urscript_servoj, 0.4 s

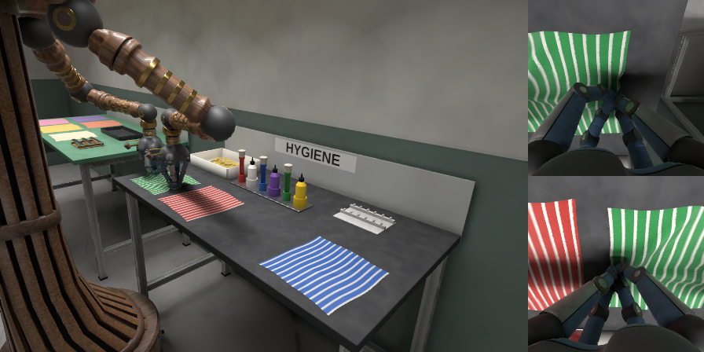R joints 40 55 -114 117 49 -88 40, 446 -35 24, 0 -1 -100, 71 70 0, 0, tips 0 -8 183, 13 -2 183, 2 6 182, -11 0 184. L joints 62 60 -122 123 48 -84 27, 445 179 22, 0 1 -100, -71 71 0, 0, tips 0 4 181, 15 0 172, 4 -11 174, -9 -6 183. Torso joints 463. Base. Camera -206 -1243 529, 66 67 -33, 72 -70 2
servoj([0.6997, 0.9619, -1.9874, 2.0398, 0.8470, -1.5377, 0.7055]) # right
rq_move(255) # right
set_thumb([0.000, -0.008, 0.183]) # right
set_index([0.013, -0.002, 0.183]) # right
set_middle([0.002, 0.006, 0.182]) # right
set_ring([-0.011, 0.000, 0.184]) # right
servoj([1.0789, 1.0446, -2.1209, 2.1488, 0.8307, -1.4713, 0.4766]) # left
rq_move(255) # left
set_thumb([0.000, 0.004, 0.181]) # left
set_index([0.015, 0.000, 0.172]) # left
set_middle([0.004, -0.011, 0.174]) # left
set_ring([-0.009, -0.006, 0.183]) # left
set_torso([0.463])
set_base([0.000, 0.000, 0.0000])

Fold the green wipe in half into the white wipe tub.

servoj([0.6991, 0.9670, -1.9779, 2.0538, 0.8544, -1.5504, 0.7107]) # right
set_thumb([0.000, 0.016, 0.170]) # right
set_index([-0.018, 0.000, 0.162]) # right
set_middle([0.000, -0.022, 0.165]) # right
set_ring([0.023, 0.000, 0.165]) # right
servoj([1.0813, 1.0502, -2.1128, 2.1612, 0.8375, -1.4779, 0.4773]) # left
set_thumb([0.000, -0.015, 0.170]) # left
set_index([0.008, 0.000, 0.168]) # left
set_middle([0.000, 0.000, 0.167]) # left
set_ring([0.022, 0.000, 0.164]) # left
set_base([0.000, 0.000, 0.0004])
